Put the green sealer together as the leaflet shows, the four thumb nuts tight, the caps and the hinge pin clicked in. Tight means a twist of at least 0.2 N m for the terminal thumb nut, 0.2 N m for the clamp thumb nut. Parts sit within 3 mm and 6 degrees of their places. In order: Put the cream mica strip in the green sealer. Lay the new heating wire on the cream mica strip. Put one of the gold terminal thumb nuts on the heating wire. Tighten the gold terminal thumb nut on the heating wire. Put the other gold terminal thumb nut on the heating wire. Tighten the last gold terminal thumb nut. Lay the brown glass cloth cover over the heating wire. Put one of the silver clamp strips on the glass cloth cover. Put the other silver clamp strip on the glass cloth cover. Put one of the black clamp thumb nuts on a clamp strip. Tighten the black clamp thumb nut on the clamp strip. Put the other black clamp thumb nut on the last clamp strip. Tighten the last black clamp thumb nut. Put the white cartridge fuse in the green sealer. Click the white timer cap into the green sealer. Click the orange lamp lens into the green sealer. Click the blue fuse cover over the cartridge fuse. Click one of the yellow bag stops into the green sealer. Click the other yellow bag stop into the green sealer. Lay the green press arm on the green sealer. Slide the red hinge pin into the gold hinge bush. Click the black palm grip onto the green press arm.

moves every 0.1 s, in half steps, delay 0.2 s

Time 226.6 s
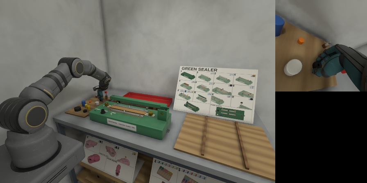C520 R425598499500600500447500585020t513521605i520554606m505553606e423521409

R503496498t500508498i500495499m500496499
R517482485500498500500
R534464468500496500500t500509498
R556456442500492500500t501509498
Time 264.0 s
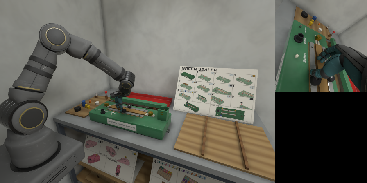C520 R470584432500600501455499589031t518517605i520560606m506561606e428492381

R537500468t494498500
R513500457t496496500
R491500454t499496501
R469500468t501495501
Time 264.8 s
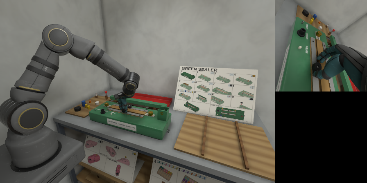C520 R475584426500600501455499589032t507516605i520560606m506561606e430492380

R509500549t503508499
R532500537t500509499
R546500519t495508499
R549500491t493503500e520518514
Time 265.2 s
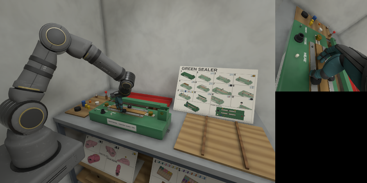C520 R470584432500600501455499589034t519514605i520560606m506561606e428492381

R538502470t492499500
R515502456t494495501
R492502453t496492501
R470500467t499490502
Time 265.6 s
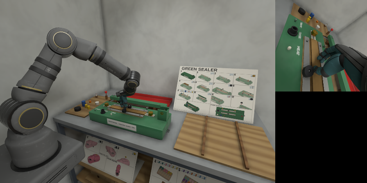C520 R477584433500600501455499589021t514527603i520560606m506561606e431495383

R456500485t503491502
R453500512t506495501
R463500532t508499501
R486500546t507504500
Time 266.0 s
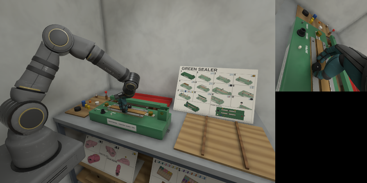C520 R475584427500600501455499589032t506516604i520560606m506561606e430493380

R509500549t504508500
R532500537t501510499
R546500519t495511499
R550500493t493506499
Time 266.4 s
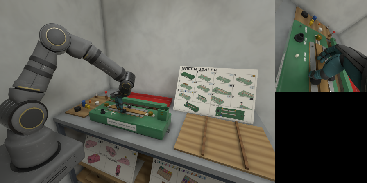C520 R471584432500600501455499589038t519511605i520560606m506561606e428493381

R541502471t491500500
R515502456t492495501
R492502453t494492502
R469502465t497490502
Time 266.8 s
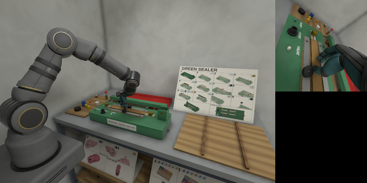C520 R477584433500600501455499589020t515528603i520560606m506561606e432495383

R456502482t502490502
R454500509t506494501
R463500532t508499500
R484500547t508504500
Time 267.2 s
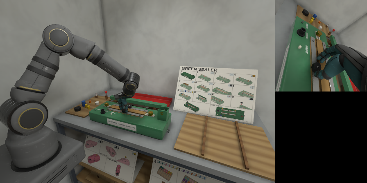C520 R475584427500600501455499589032t504516604i520560606m506561606e430492380

R507500550t506508499e503518528
R530500538t502511499
R546500519t496511499
R550500493t494507500
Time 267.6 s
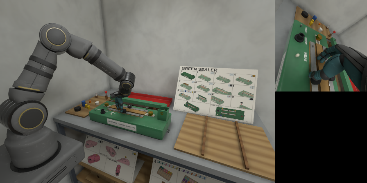C520 R470584432499600501455499589038t519510605i520560606m506561606e428492381

R542502470t492501500
R519502454499500498500t491496501
R500502446t493491502
R490502457497500499500t497488503
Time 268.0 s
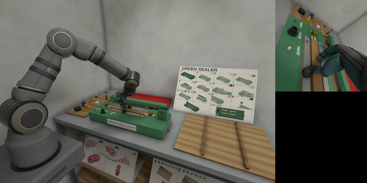C520 R477584433500600501455499589020t517529602i520560606m506561606e431495384

Rt501488502
Rt504493501
Rt503498500
Rt503501500
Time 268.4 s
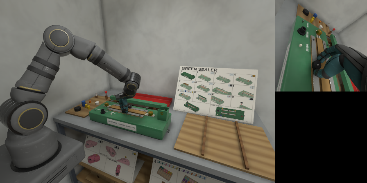C520 R477584426500600500455500589029t509519604i520560606m506561606e431493381

Rt502502500
R499500503m499499499
R497500507503500501500
R488498507
R471498506
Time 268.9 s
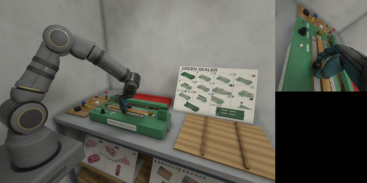C520 R477584426500600500455500589030t512518605i520560606m506560605e431493381

R462498511
R460500527t501503500m501501501
R477500540
R499500548t500506499
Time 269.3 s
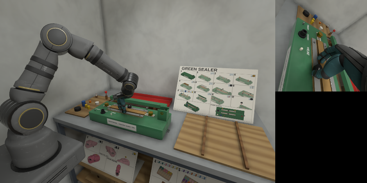C520 R473584427500600501455499589032t512515605i520560606m505559605e429492380

R523500542t499507499
R542500526t497506499
R550500502t495502499
R542500477
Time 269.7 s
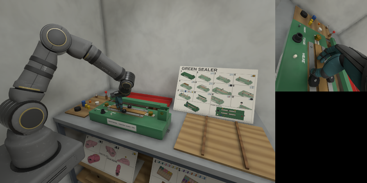C520 R471584433500600501455499589029t516520604i520560606m506561606e428493382

R524500462t498498500
R500500453t500496501
R489500460t501496501
R490500469497500499500t503495501
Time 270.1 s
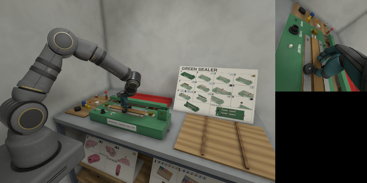C520 R478584432500600501455499589025t511523603i520560606m506561606e432495383

R496500482t505497501
Rt504499501e493500504
R502500496t501500500
Rt500501500
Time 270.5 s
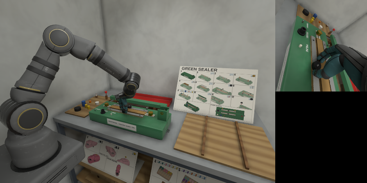C520 R476584426500600501455500589030t512518604i520560606m506561606e431493380

hold
Rm499499499
Rt500503500i500496500m499496500
Rt500506500i500494500m500494500
R501500502500502500500i500494500
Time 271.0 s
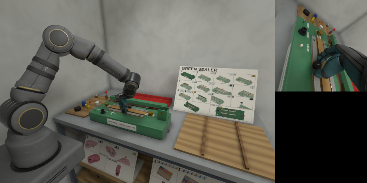C520 R477584425500600500455500589030t513518605i520560606m506560606e430493381

Rt500505500i500494500m500495500
R500500500500504500500t500500499i500498500m500494500
R500500500500506500500
R500500500500510500500t500507499i499495499m500498499
